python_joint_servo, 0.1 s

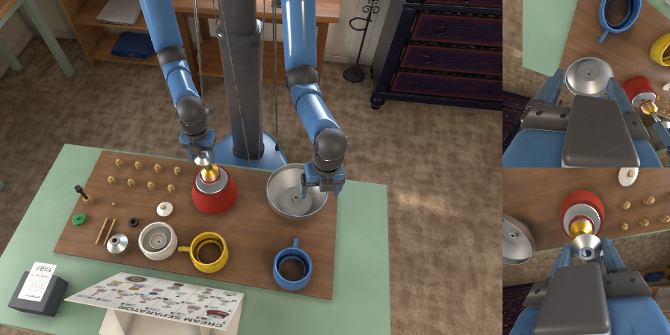R joints -29 12 98 0 -110 29, 448 -12 249, -1 -1 -100, 0 -100 1, 57. L joints 18 23 89 0 -112 -3, 541 361 290, 0 0 -100, 24 -97 0, 83. Torso joints 844. Base. Camera 1067 293 1197, -53 -13 -84, -18 98 -4
right.servo_j([-0.505, 0.205, 1.708, 0.000, -1.923, 0.507])
right.gripper.move(0.057)
left.servo_j([0.306, 0.396, 1.562, 0.003, -1.957, -0.060])
left.gripper.move(0.083)
torso.move(0.844)
base.move(0.000, 0.000, 0.000)

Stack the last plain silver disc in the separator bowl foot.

right.servo_j([-0.521, 0.219, 1.675, 0.005, -1.898, 0.524])
right.gripper.move(0.047)
left.servo_j([0.305, 0.396, 1.564, 0.003, -1.958, -0.060])
